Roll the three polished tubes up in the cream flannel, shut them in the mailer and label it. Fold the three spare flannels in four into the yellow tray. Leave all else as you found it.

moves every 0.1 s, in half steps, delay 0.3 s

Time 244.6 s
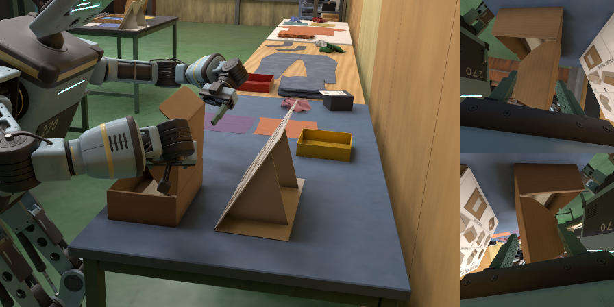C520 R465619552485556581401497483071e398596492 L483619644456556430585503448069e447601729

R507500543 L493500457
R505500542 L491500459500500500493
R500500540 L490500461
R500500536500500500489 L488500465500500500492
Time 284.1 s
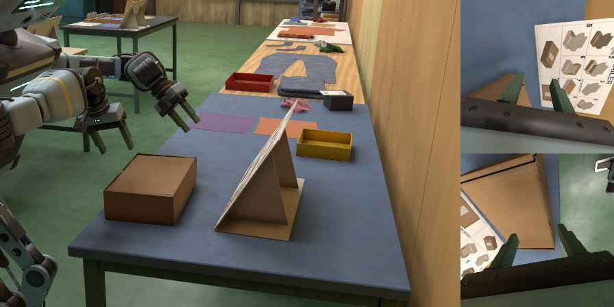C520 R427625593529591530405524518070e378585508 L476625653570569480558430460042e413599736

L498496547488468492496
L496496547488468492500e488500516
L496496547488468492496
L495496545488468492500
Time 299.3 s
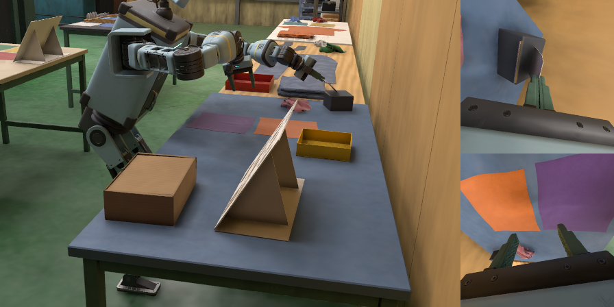C520 R519623781528591530404524516070e468585698 L615631877586550510550413506000e507604917

R509498477490500508500 L461488492500506500500
R509498477492500509496 L457488489500506498500
R508500479492500507500 L454488486500506498500e486492528
R510500480491502506496 L452488486500506500500
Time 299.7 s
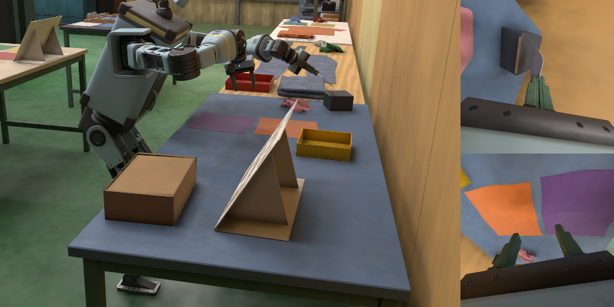C520 R521622773524593526403521515062e465584696 L606624875586550508550413505000e505602924

R512498480492502509500 L448488485500506500500
R512498482492500509496 L445492482500506500500
R512500482491500506500 L443490480500506500500
R512500482491500506496 L441490477500506500500
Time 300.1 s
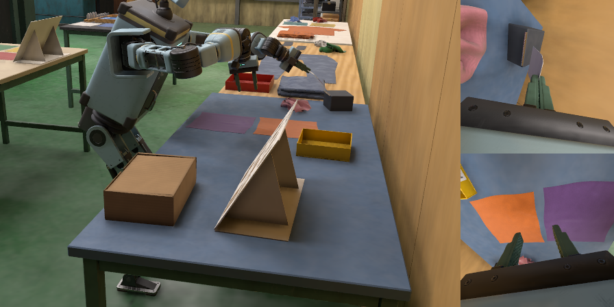C520 R523622769519596521402516515054e466583697 L596621871587549504549413502000e501601930

R514498483492500509500 L437492478500506500500
R514498484492500509496 L434494476500506498500
R515500487492502507500 L432494473500506498500
R515500487492502507496 L428496473500506500500e496492507
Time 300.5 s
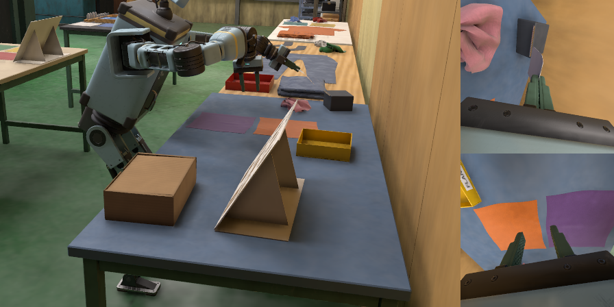C520 R525622765514598515402512513046e468582699 L584620867587549500549413500000e499601933

R515500487491500506500e515486515 L425496470500506500500e499492506
R517500487491500506496 L421496469500506500500
R519498490492500509500 L419496468500506500500
R519500490492500509496 L417498466500506500500
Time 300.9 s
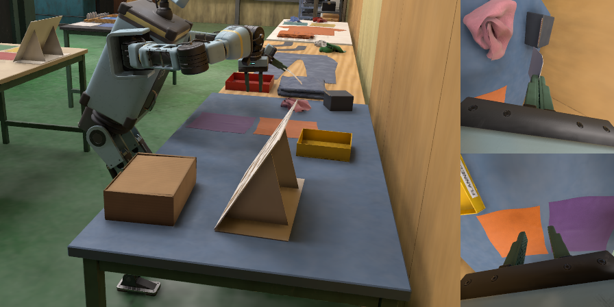C520 R529622762508599508401506513038e472580702 L566618860588547495547412498000e498601936

R521500490492500507500 L414500463500506500500
R520500492492500507500 L415500466502506500500
R511500496 L447500479502504500500
L485500493500502500500
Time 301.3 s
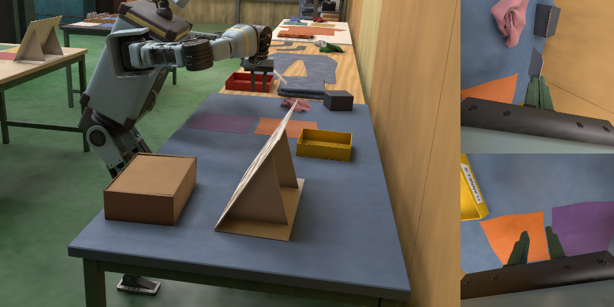C520 R533621760502600502401501513030e476579707 L547617852588547491547412496000e499603933

R500500500
hold
E497501
E481513
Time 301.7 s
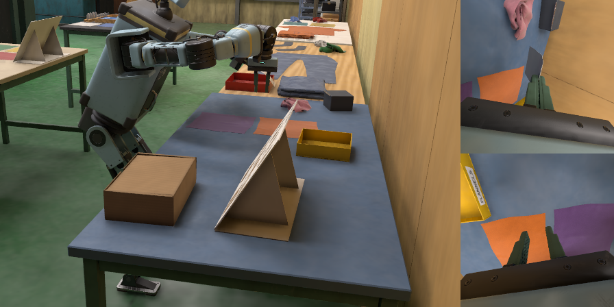C520 R535621759500600500401500513030e477578709 L541617849588547490547412495000e501603930

E454532
E431549
E426553
E443540
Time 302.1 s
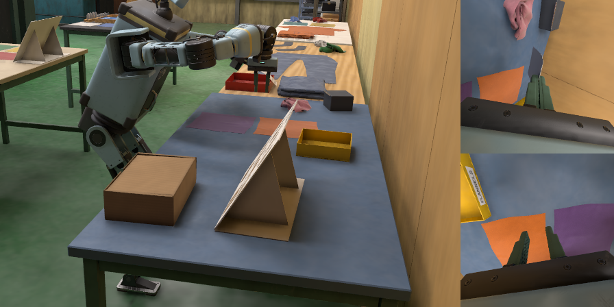C520 R535621759500600500401500513030e477578709 L541617849588547490547412495000e501603931

hold
hold
hold
hold
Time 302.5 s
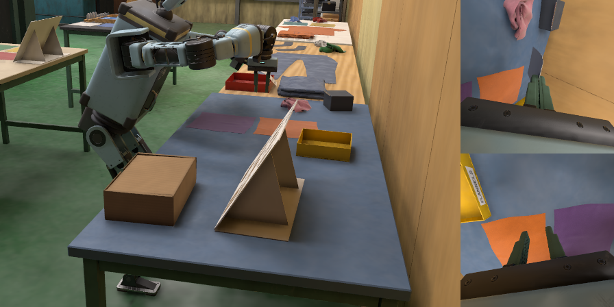C520 R535621759500600500401500513030e477578709 L541617849588547490547412495000e501603931

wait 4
B499498500
B499496500
R500500498 L498500498 B499494500
B498493500
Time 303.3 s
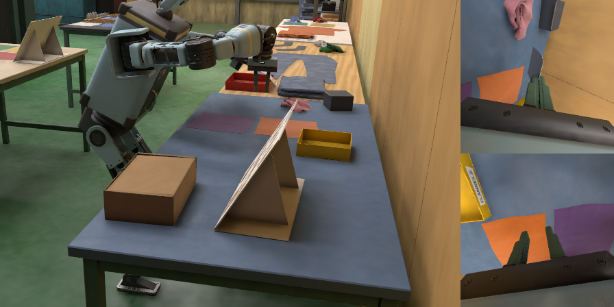C520 R535621759500600500401500513030e477578708 L541617849588547490547412495000e501603930

B497491500
B497489500
B496487500
B496486500
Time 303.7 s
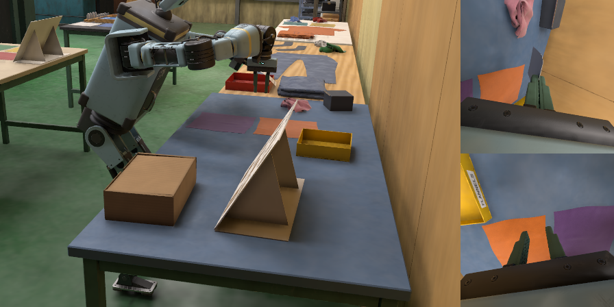C520 R534621757500600500401500513030e476578706 L540617847588547490547412495000e500603928

B496484500
B495483500
B494481500
B494480500
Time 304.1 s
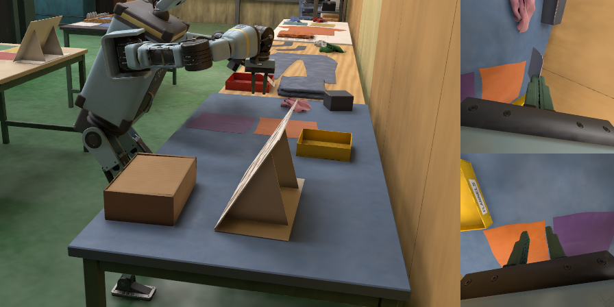C520 R531621752500600500401500513030e474578701 L537617842588547490547412495000e497603923

B494478500
B494477500
B493475500
B492474500
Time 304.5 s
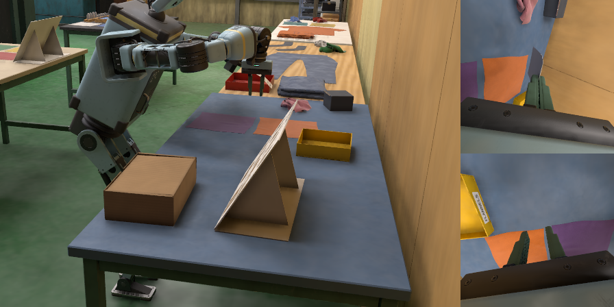C520 R527621743500600500401500513030e469578691 L533617833588547490547412495000e493603913

B492472500
B492471500
B492470500
B491469500
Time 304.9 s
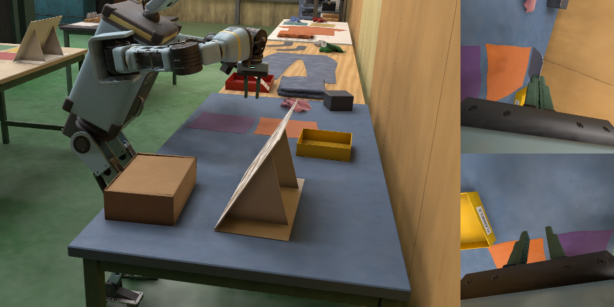C520 R523621734500600500401500513030e466578683 L529617824588547490547412495000e489603905

B491468500
B491467500
B490466500
B490465500
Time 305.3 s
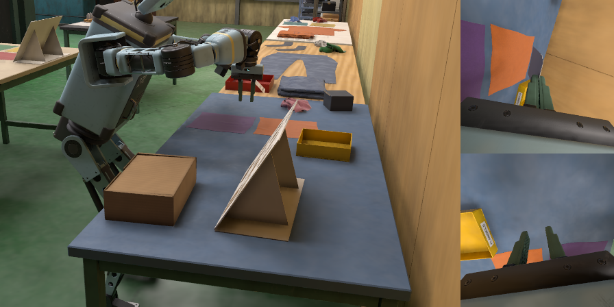C520 R517621719500600500401500513030e459578667 L523617809588547490547412495000e482603889

B490464500
B490463500
B489463500
B489462500
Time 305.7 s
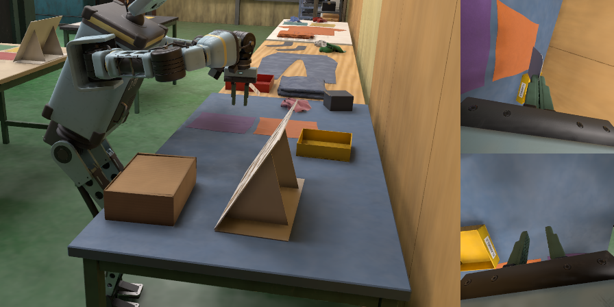C520 R511621705500600500401500513030e452578652 L516617795588547490547412495000e476603874

B489461500
B489461500
B489461500
B489461500
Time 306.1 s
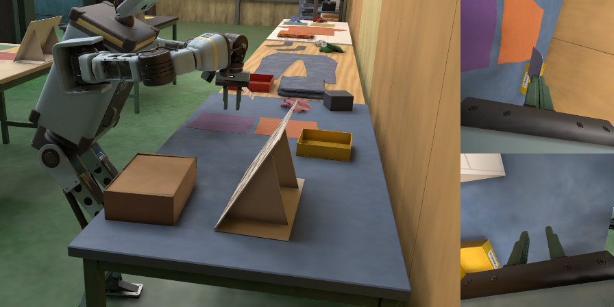C520 R504621691500600500401500513030e447578640 L510617781588547490547412495000e470603862

B489460500
B488460500
B488460500
B489460500
